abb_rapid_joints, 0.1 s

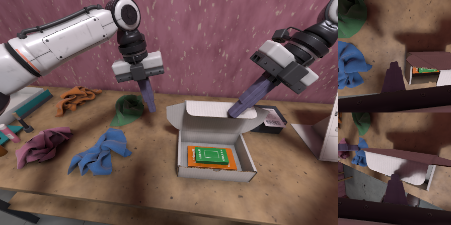R joints 100 66 -78 104 121 -88 55, 428 -218 225, 2 50 -86, -20 -84 -50, 0. L joints 97 11 -78 65 98 -98 56, 529 8 180, -3 -17 -98, -2 -99 17, 0. Torso joints 294. Base. Head -6 40. Camera 154 -9 472, 76 -8 -65, -11 -99 0
T_ROB_R: MoveAbsJ [100.0,65.5,-78.4,103.7,121.1,-87.5,55.4], vmax, fine, tool0;
T_ROB_R: g_MoveTo 0.0;
T_ROB_L: MoveAbsJ [96.6,10.7,-77.9,65.4,97.5,-97.6,55.9], vmax, fine, tool0;
T_ROB_L: g_MoveTo 0.0;
Set_torso [294.1];
Set_base [0.0,0.0,0.0];
Set_head [-6.2,40.3];

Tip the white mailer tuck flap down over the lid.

T_ROB_R: MoveAbsJ [104.4,66.8,-75.4,104.4,119.9,-91.7,56.4], vmax, fine, tool0;
T_ROB_L: MoveAbsJ [96.6,10.6,-77.9,65.4,97.5,-97.6,55.8], vmax, fine, tool0;
T_ROB_L: g_MoveTo 0.3;
Set_base [0.0,-0.1,0.0];
Set_head [-6.3,40.3];
